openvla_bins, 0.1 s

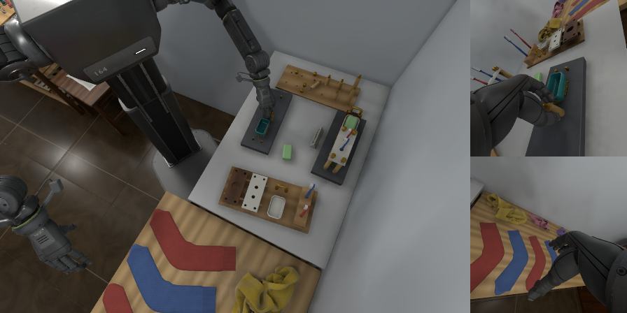R -379 215 640, 8 39 92, 54 76 -37, 81, tips 13 -10 103, 18 89 104, 3 90 105, -11 90 102, -24 88 86. L 114 -182 1066, 10 42 90, -29 -86 43, 24, tips 13 -21 105, 20 -57 105, 6 -58 105, -9 -34 52, -19 -33 48. Base. Camera 978, -8 -39 -92

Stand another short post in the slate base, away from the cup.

128 128 128 128 128 128 255 128 128 128 128 128 128 128 128 128 128 128 128 128 128 128 128 127 126 128 128 128 78 128 128 128 128 128 128 128 128 128 128 128 129 128 128 128 128 128 128
